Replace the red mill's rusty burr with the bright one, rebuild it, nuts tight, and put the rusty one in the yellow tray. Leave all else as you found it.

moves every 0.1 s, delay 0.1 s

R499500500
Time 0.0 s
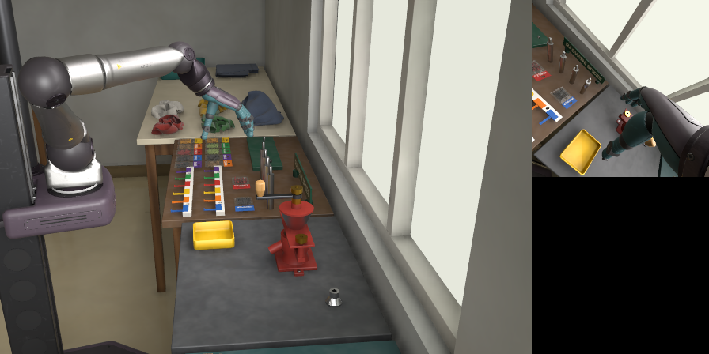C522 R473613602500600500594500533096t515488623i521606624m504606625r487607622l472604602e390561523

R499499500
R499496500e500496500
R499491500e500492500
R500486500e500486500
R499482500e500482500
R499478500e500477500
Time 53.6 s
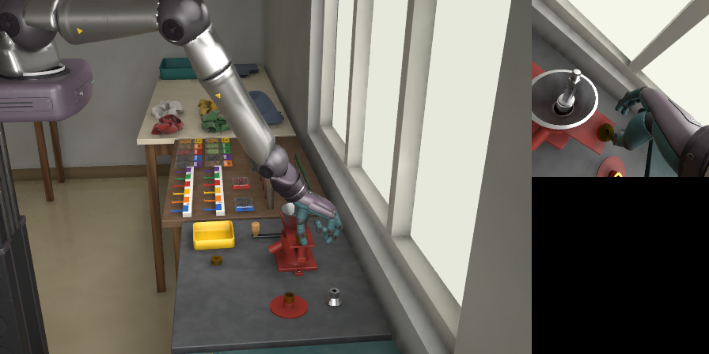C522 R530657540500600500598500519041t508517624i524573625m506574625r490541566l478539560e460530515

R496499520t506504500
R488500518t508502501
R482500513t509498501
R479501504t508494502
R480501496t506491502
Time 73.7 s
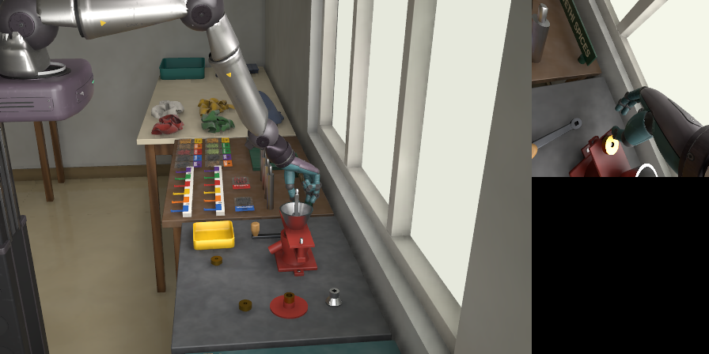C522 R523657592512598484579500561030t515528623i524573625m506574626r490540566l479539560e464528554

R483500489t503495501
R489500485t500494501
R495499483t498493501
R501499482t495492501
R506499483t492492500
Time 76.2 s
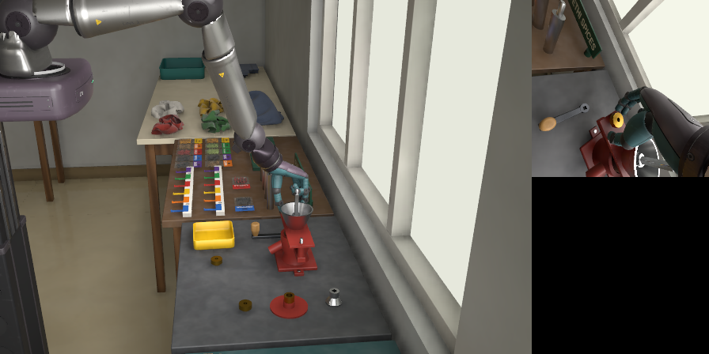C522 R516657584512598484579500561041t516517625i524573625m506574626r490540566l479539560e464525545

hold
R504500499t500501500
R513500501
R520500502
R520500503
R518499504
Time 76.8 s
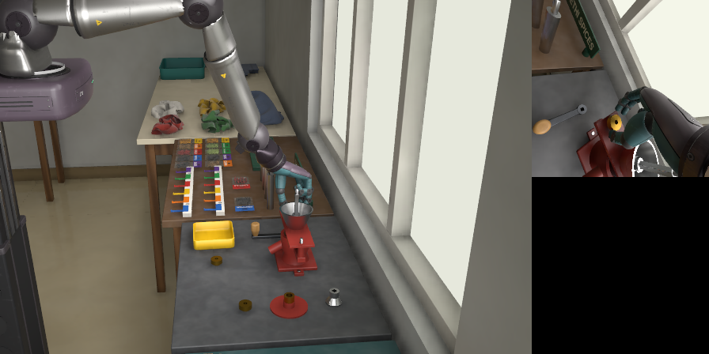C522 R519657584512598484579500561041t515517625i524573625m506574626r490540566l479539560e464526546

R515499508t500508499
R510499513t501510499
R503498517t503512499
R495498518t506512499
R488499516t510510499
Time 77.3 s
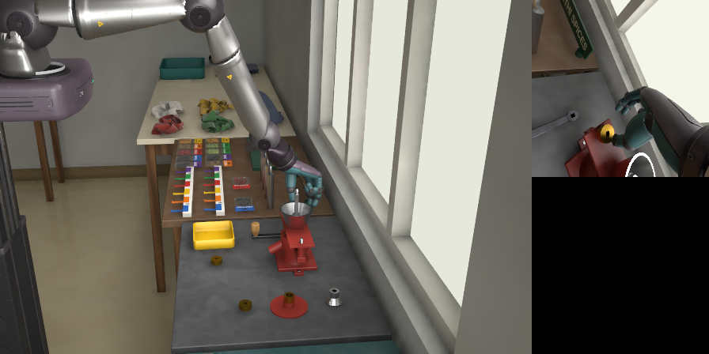C522 R525657587512598484579500561042t508517624i524573625m506574626r490540566l479539560e464528550

R482500511t512505500
R480501504t511498501
R481501496t508494502
R485501490t504491502e501498488
R492499485t500491502e501498483
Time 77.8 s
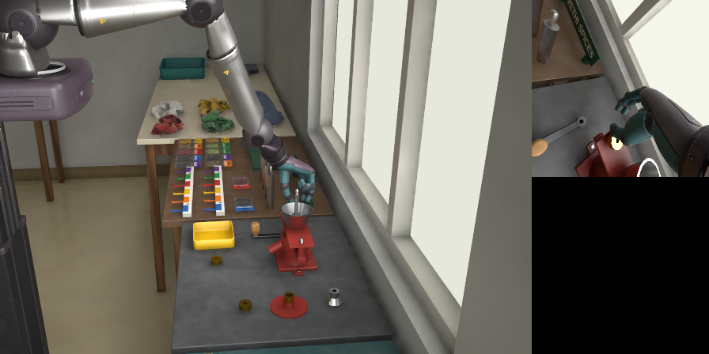C522 R520657591512598484579500561029t520529623i524573625m506574626r490540566l479539560e464526554

R497499483t497491501e502502482
R503499483t494491501
R508499484t492492501
R513499488t490495500
R516499494t489500500
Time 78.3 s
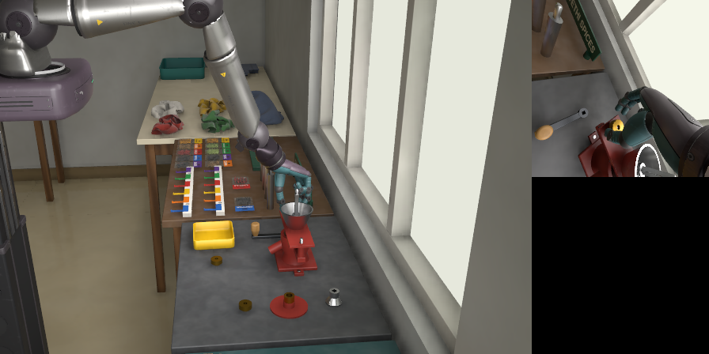C522 R518657586512598484579500561042t523516625i524573625m506574626r490540566l479539560e464526548

R516498501t490505499
R514498507t493508499
R508499513t498508499
R502499516t502508500
R495499516t505508500
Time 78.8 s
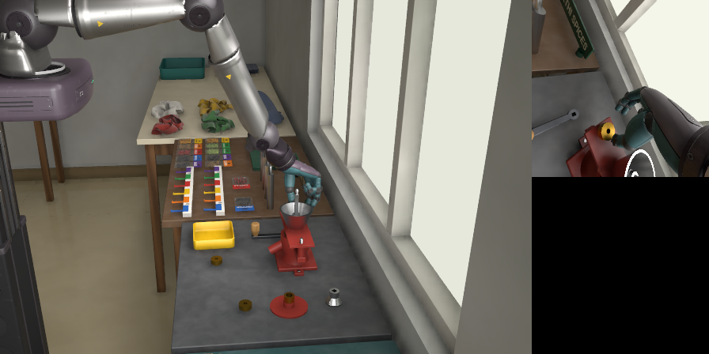C522 R525657586512598484579500561043t508516624i524573625m506574626r490540566l479539560e464528549

R489499515t508507500
R484500511t511505501
R480501505t512500501
R480501497t512494502
R482502491t510489502
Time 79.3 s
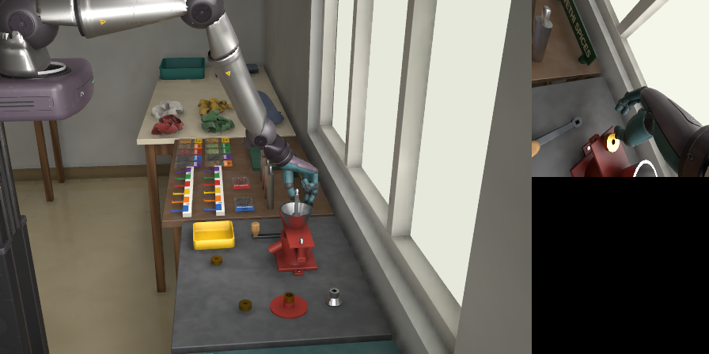C522 R522656591513598484579499561027t511532622i524573625m506574626r490540566l479539560e464526554

R488502485t506485503
R494502482t502483503
R502500482t497487502
R508499484t494489501
R512499488t493494500
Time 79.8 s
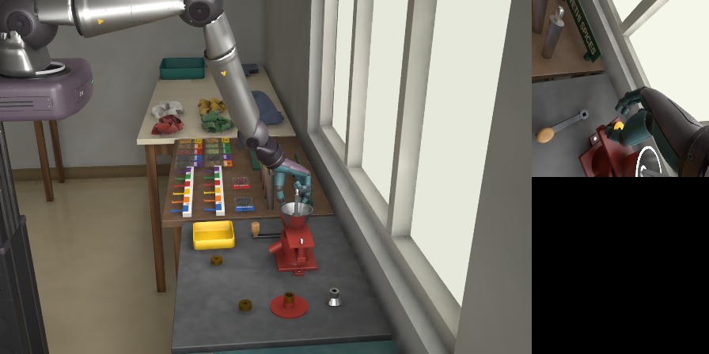C522 R518657587512598484579500561039t525519625i524573625m506574626r490540566l479539560e464526549

R515498495t492499500
R514498502t493504499
R512499507t494507499
R508499512t497509499
R503499516t500512499
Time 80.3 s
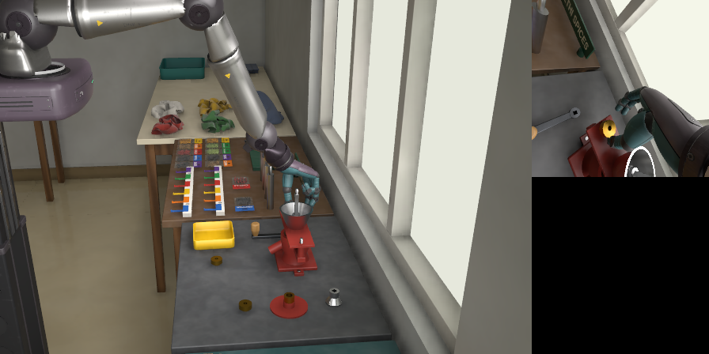C522 R523657585512598484579500561049t513510625i524573625m506574626r490540566l479539560e464527548

R496498517t503513500
R489499516t508513500
R483500512t511510500
R479501506t513504500
R479501498t513497501
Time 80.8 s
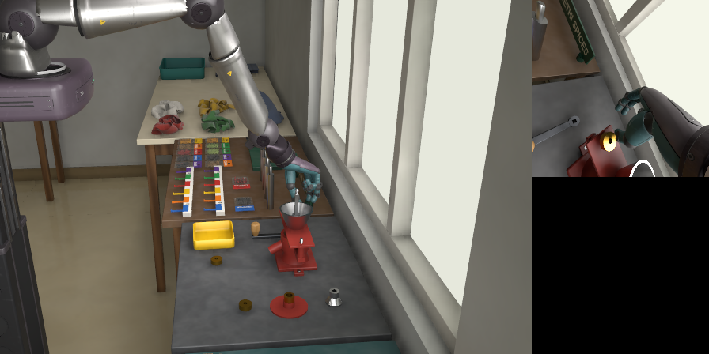C522 R524656590513598484579499561030t507529622i524573625m506574626r490540566l479539560e464527553

R483501491t510491502
R489501485t505488503
R495501482t501486503
R501501482t496486503
R507501484t494488502
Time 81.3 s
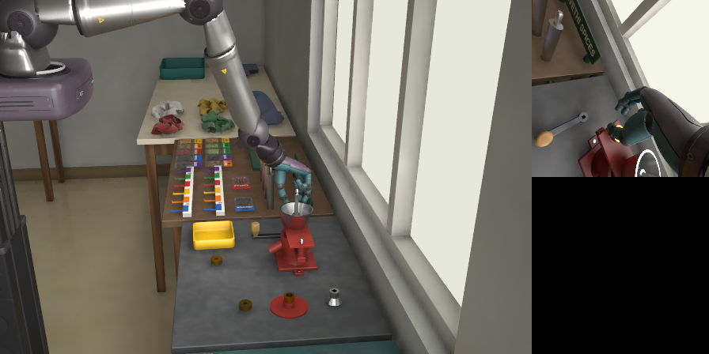C522 R518656589512598485579500561032t525527623i524573625m506574626r490540566l479539560e464525551

R512500488t489491501
R515499494t491497500
R515499501t490503499
R513499507t493507499
R508499512t494510499
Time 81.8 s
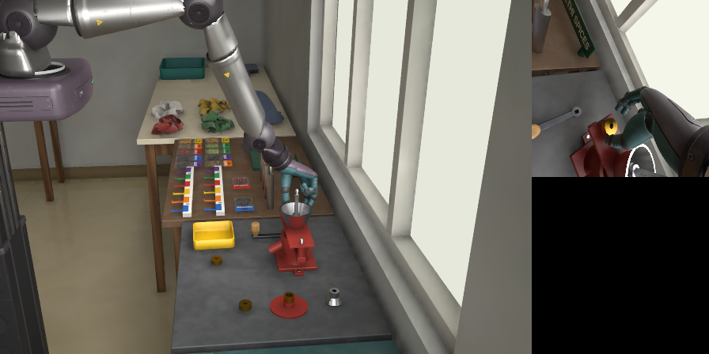C522 R522656584512598484579500561049t517509625i524573625m506574626r490540566l479539560e464527548

R503498516t498512499
R496498517t502513499
R489499516t507512499
R483500511t510509500
R479501505t512504501e499495501
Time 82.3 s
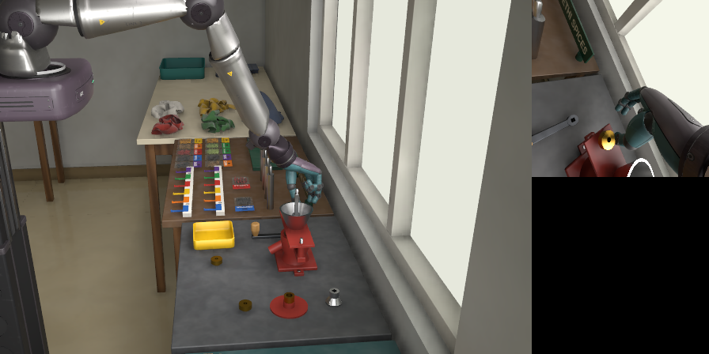C522 R525656589513598484579499561036t505523623i524573625m506574626r490540566l479539560e464527553

R479501498t512497502
R483501490t509492502
R487501482t504489502
R489500477t499489502
R490499478t496490502
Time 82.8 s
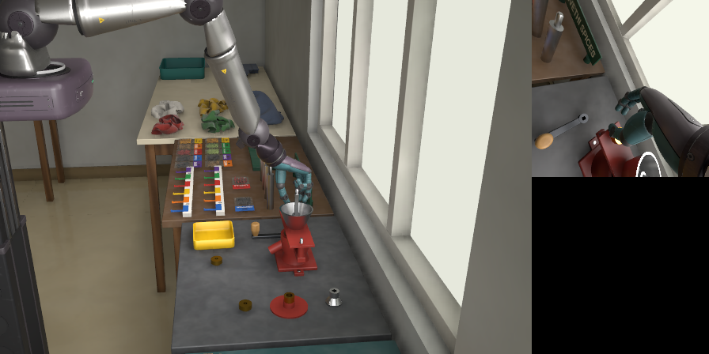C522 R518656590512598484579500561031t523527623i524573625m506574626r490540566l479539560e464525552

R494499484t494493501
Rt495498500
Rt496501499
Rt497503499
hold
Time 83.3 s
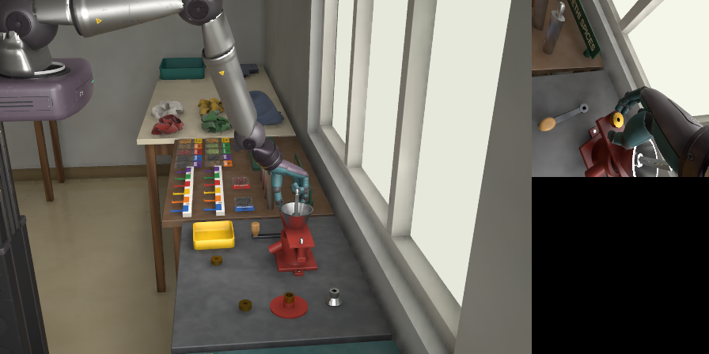C522 R516656584512598484579500561040t516518625i524573625m506574626r490540566l479539560e464524546

R499499499500501500500
R499500499500506500500
R499499500500513500500
R500499500500517500500
R500499500500519500500t500504500i500495500m500494499
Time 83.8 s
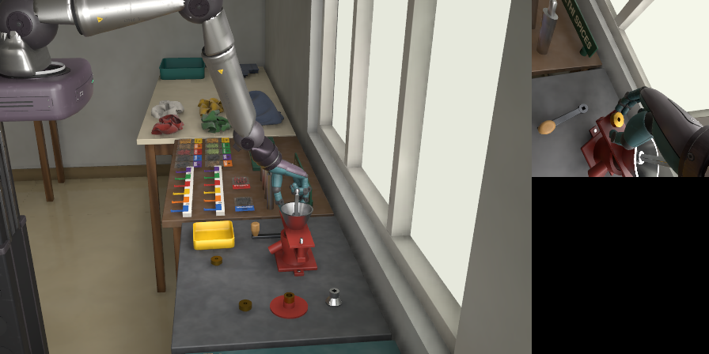C522 R516656584511598484584500554038t515520624i524573625m506574626r490540566l479539560e464524549

R500499500500520500500
R500499500500519500500m500495500
R500498500500514500500t500503500i500495500m500496500
Rt500503500m500496500
Rt500503500i500495500m500495500
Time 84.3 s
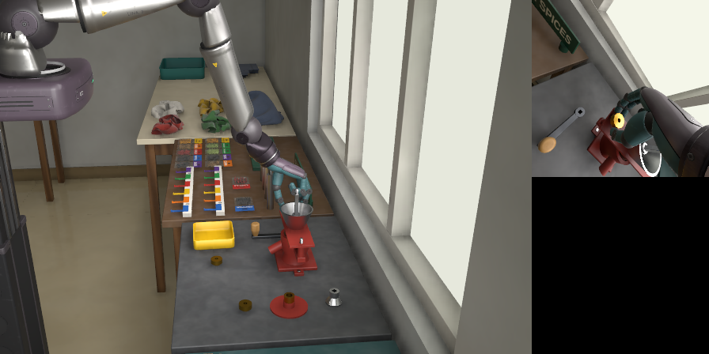C522 R516656584506598482595500532027t515524624i524567625m506567625r490540566l479539560e461522564

Rt500504500i500495500m500495500
Rt500501500i500499500m501500500
Rt501505499i499498499m500499499r500500499l500500499
Rt501510498i499496499m500497498r500500497l501500497
R498500498t501511497i499495498m499495498
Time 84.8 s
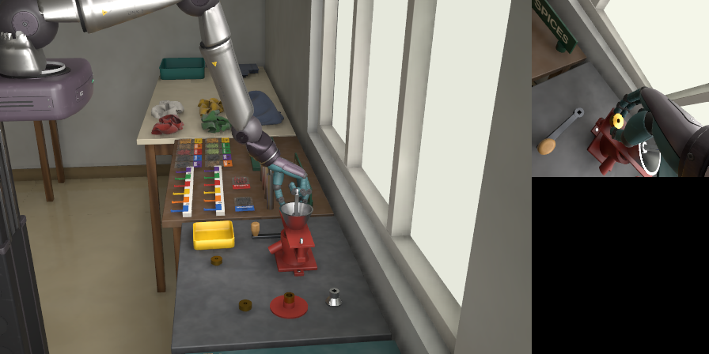C522 R516656584506598481595500531024t515525624i524565626m506565625r490540566l478539559e461522566

R498501498t501512497i499493498m500494498r500500497l501501497
Rr500500497l501501497
Rt500510498m500494498r500500497
Rr500500497l500500498
Rr500500497l500500498
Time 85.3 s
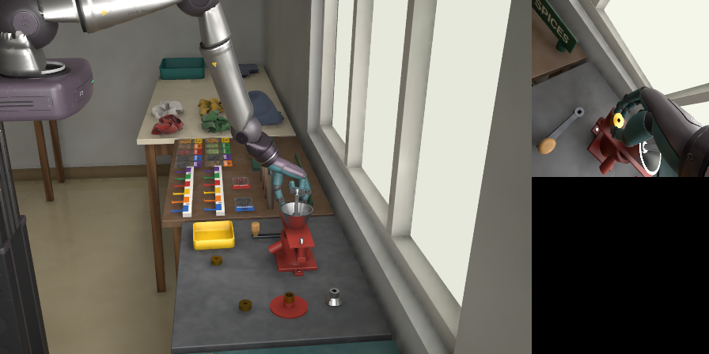C522 R516656584506598481595500531022t515527624i524565625m506564625r490540561l479540555e461522565

hold
Rr500501498l500501498
R498500498500496500500
R498500498500488500500
R498500498500480500500r499501499l500501499
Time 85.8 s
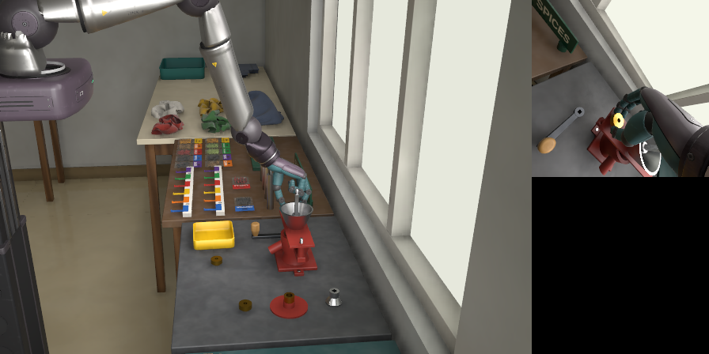C522 R516656584506598481594500533022t515527624i524565625m506564625r491541558l479541552e461522565

R498499498500476500500
R498499497500474500500
R498498497500474500500r500501499
R497497498500474500500
R498495498501474500500
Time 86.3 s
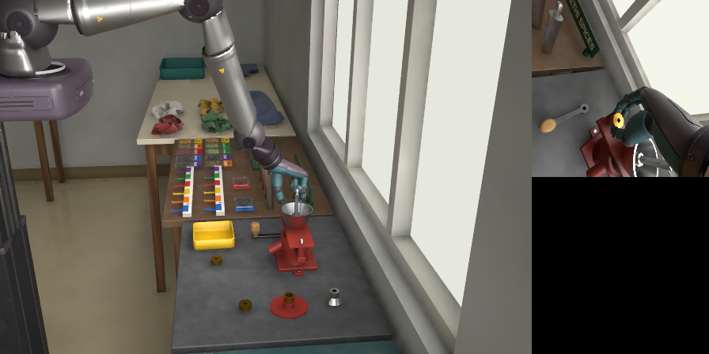C522 R516656584512598484578500562022t515527624i524565625m506565625r490542557l478542551e464523549

R497491498501478500500
R495486500501486500500
R487488508
R475495519500496500500
R463507530500496500500e502501522
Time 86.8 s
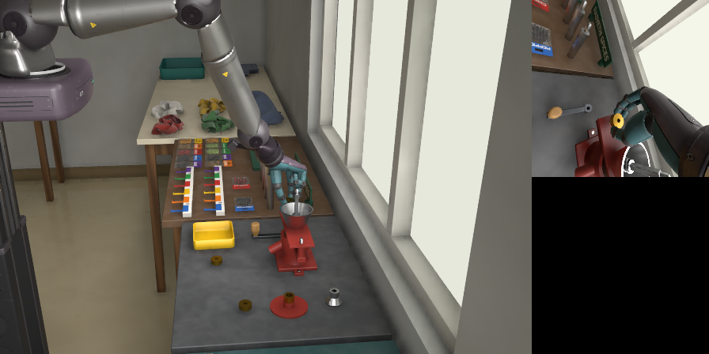C522 R513652585515598488562500579022t515527624i524564625m506564625r490542556l478542551e464524534

R456518536500495500500e503512528
R453528537500495500500
R453536537500494500500
R457541533500495500500
R465544527500496500500
